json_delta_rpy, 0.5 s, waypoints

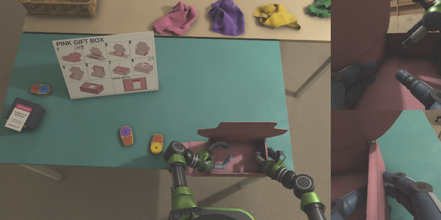R 445 -117 40, 75 6 -66, 3 -100 -7, 3, tips 0 -17 142, 12 2 146, -12 4 145. L 428 52 67, 42 -88 -22, -90 -37 -21, 29, tips 0 24 145, 12 -22 146, -12 -22 147. Base. Camera 131 296 1309, 36 2 -93, 4 -100 0

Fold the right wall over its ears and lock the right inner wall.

{"right": {"position": {"x": 0.2, "y": -2.0, "z": -1.5}, "rotation": {"roll": 2.3, "pitch": 0.5, "yaw": 0.0}, "grip": 0.00, "thumb": {"thumb_x": 0.0, "thumb_y": 22.1, "thumb_z": -11.0}, "index": {"index_x": 0.0, "index_y": -20.0, "index_z": -11.1}, "middle": {"middle_x": 0.0, "middle_y": -21.2, "middle_z": -12.2}}, "left": {"position": {"x": -2.7, "y": -3.0, "z": -6.2}, "rotation": {"roll": -3.6, "pitch": -2.3, "yaw": 0.0}, "thumb": {"thumb_x": 0.0, "thumb_y": 0.0, "thumb_z": 1.0}, "index": {"index_x": 0.0, "index_y": 0.1, "index_z": 0.2}}}
